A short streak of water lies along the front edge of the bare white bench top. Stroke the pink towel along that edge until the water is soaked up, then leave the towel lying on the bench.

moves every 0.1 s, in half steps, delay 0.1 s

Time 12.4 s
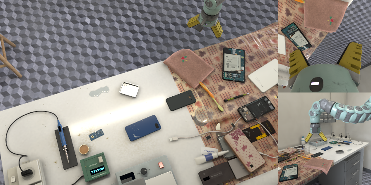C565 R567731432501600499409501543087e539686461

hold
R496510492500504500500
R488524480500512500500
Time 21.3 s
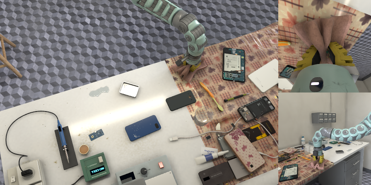C565 R558777415501600500430501571013e531722446

R498484500
R494460500
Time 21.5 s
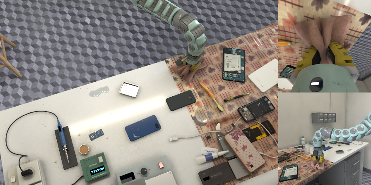C565 R558777415501600500430500572013e531722446

R484430494500498502500
R470412490500496502500
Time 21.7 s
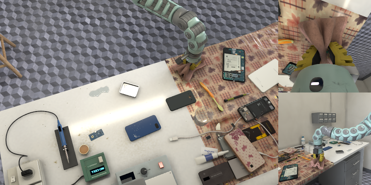C565 R556769415500600500430501571013e532719448

R446420482498492502500
R424442477496486504500
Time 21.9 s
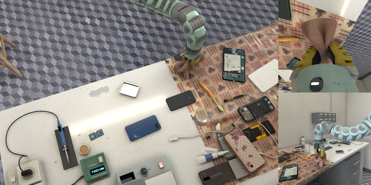C565 R552760413501600498428502570013e532715449

R404468473494484506500
R398484471492482508500
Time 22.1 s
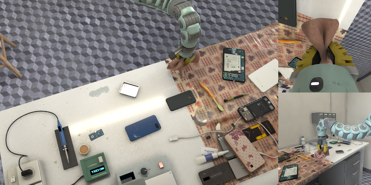C565 R543757411499600496424502565013e530712450

R394494471492482508500
R392498471494482506500
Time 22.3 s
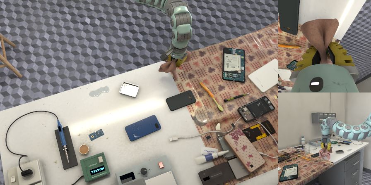C565 R532756407497600493421502561013e528713450

R392500469494482506500
R392498467492482506500
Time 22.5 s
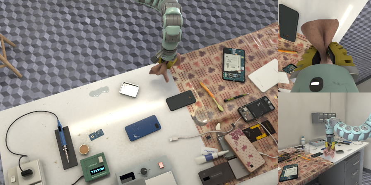C565 R521756404496600491417502556013e525714448

R394498469492482506500
R396496469492482506500
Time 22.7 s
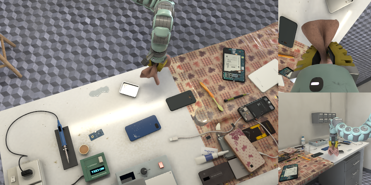C565 R513756402495599489415502552013e523715447

R396498469494482506500e452502470
R396498469494482506500e448494466
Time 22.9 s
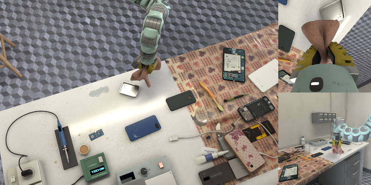C565 R499755398494599485411501546012e516716442

R396498471494482506500e444496468
R396498471492482506500
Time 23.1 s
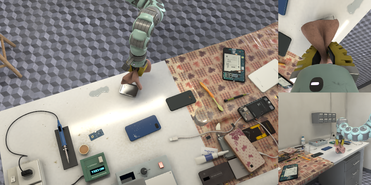C565 R489755394493598483408500540012e510715438

R396502471492482504500
R398508471492482504500
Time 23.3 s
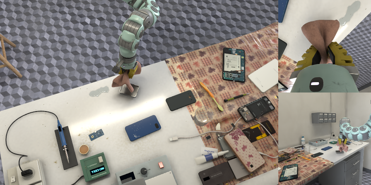C565 R480755392492598480407500536012e506716436

R408530475492482504500
R424554479492482504500
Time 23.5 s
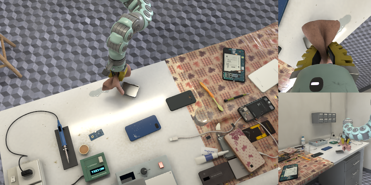C565 R468757388492597477404499529012e495718432

R452572488
R474568494496494502500
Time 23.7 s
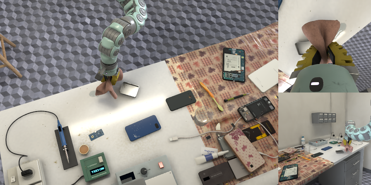C565 R461765387492597475403498525012e489723432

R494556498
R500542500
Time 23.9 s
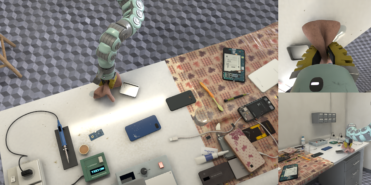C565 R460771386492596475403498524012e487726433

R502530500
R502522500
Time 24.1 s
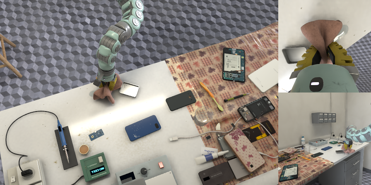C565 R460774386492596474403498524012e487727434

R502512500
hold
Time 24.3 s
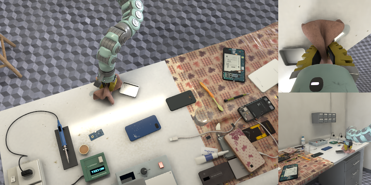C565 R460776386492596474403498524012e487729434

hold
hold
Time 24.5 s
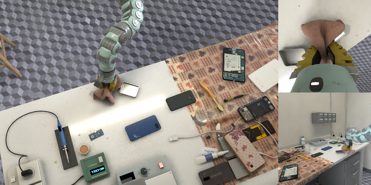C565 R460776386492596474403498524012e487728434

R500506498
R498508496
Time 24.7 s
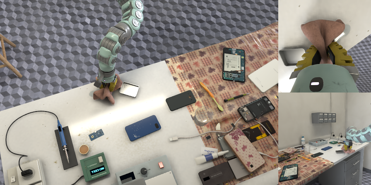C565 R460776386492596474403498524012e487729434

R492506494
R484504494
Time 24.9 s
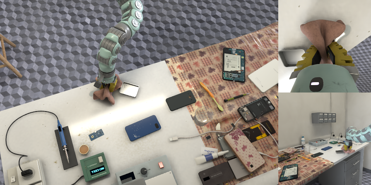C565 R460776385492596474403498524012e486729434

R474504492
R466504490
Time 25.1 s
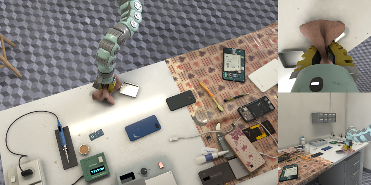C565 R458776384492596474403498524012e483729433

R462504488500498500500
R462504488
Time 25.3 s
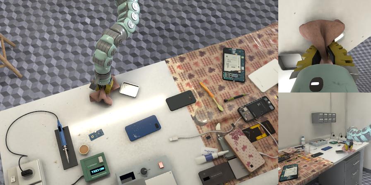C565 R454776383492596474403498524012e480728432

R460504488
R460504488
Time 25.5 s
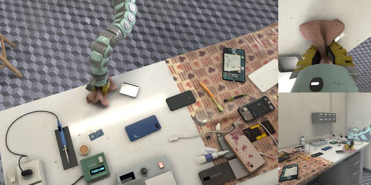C565 R450776382492596474403498524012e476728431

R462504488
R460504488
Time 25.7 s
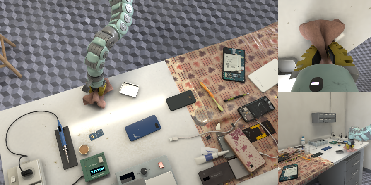C565 R446776380492596474403498524012e471727430

R460504488
R462504488
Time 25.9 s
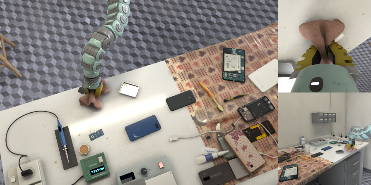C565 R443776379492596474403498524012e469727429

R462504488
R462502488
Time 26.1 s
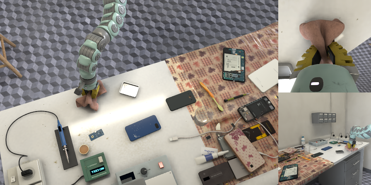C565 R439776377492596474403498524012e462725427

R460504486
R464502484
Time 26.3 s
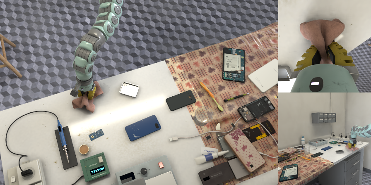C565 R435776375492596474403498524012e457724426

R468502478
R474500472
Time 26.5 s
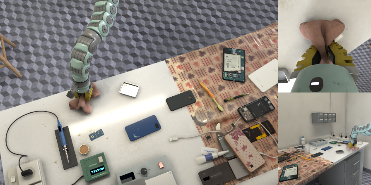C565 R433776374492596474403498524012e455722426

R478502470
R482500470e466452464
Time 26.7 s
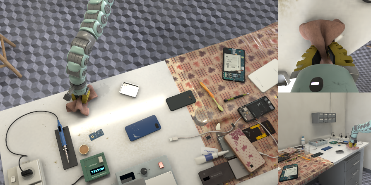C565 R430776370492596474403498523012e447715421

R486498474e484462462
R494498480
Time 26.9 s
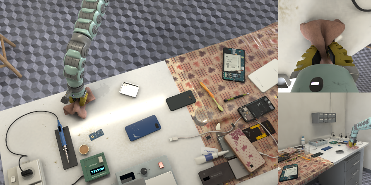C565 R428776367492596474403498524012e445711418

R498498488
hold
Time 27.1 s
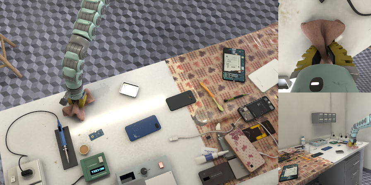C565 R428776366492596474403498524012e445709415

R500500498
hold
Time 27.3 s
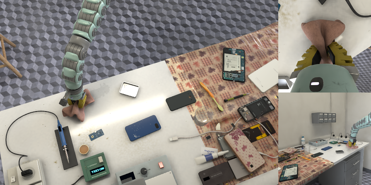C565 R428776366492596474403498523012e445709415

R500500500500500500540
R500500500500500500540
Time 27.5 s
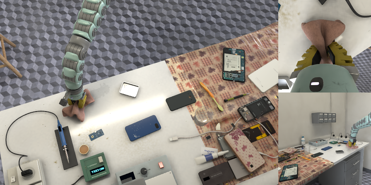C565 R428776366492596474403498524012e445709415

R500498500500500500540
R500498500500500500540
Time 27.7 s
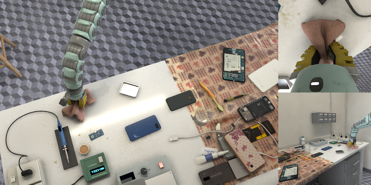C565 R428775366492596474403498524023e445709415

R500498500500500500540
R500498500500500500540
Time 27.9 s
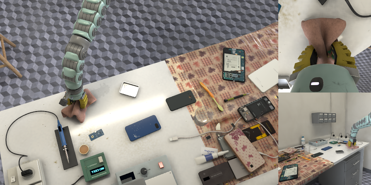C565 R428775366492596474403498524043e445709415

R500496500500500500540e496490500
R500492500500500500536e494486500
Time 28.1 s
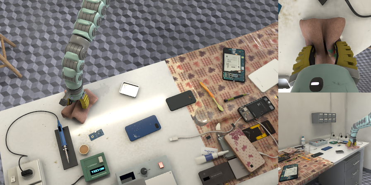C565 R428775366492596474403498524055e445709415

R500486500e494482502
R500476502e490474502
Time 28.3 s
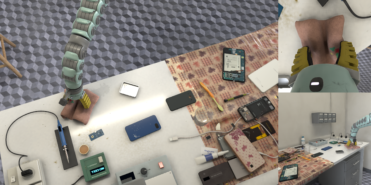C565 R428774365492596474403498524071e444708415

R500462500e490462504
R498442498498500500500e484440502
